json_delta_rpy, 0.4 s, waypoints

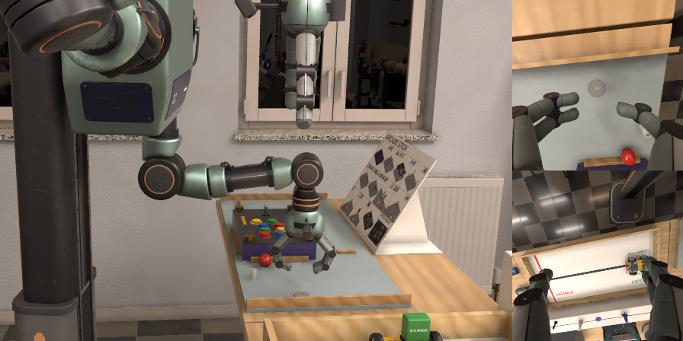R 330 -400 534, 0 0 -100, 0 100 0, 126, tips 0 -75 146, 12 74 147, -12 74 147. L 370 234 69, -1 0 -100, -100 0 1, 47, tips 0 33 129, 12 -31 130, -12 -32 130. Base. Camera 297 -1227 649, -2 97 -23, 100 3 2

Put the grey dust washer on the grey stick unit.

{"right": {"position": {"x": 0.1, "y": 0.1, "z": 0.0}}, "left": {"position": {"x": 0.9, "y": -0.6, "z": -58.5}, "rotation": {"roll": -0.2, "pitch": -0.4, "yaw": 0.0}, "grip": 0.38, "thumb": {"thumb_x": 0.0, "thumb_y": 0.3, "thumb_z": -0.4}, "index": {"index_x": 0.0, "index_y": 0.0, "index_z": -0.1}, "middle": {"middle_x": 0.0, "middle_y": -0.5, "middle_z": 0.2}}}
